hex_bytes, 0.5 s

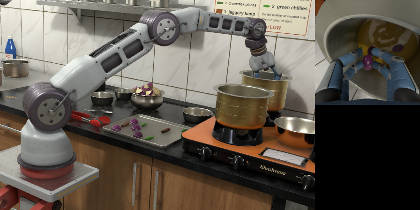R 456 309 1489, 43 88 21, -90 42 8, 19, tips 18 -18 147, 18 18 147, -18 18 147, -18 -18 147. Camera 509, 2 27 96, 100 -6 0

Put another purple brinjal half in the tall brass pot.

7F17E57CB800800800A8E8007948018008648008008E182A80072F827
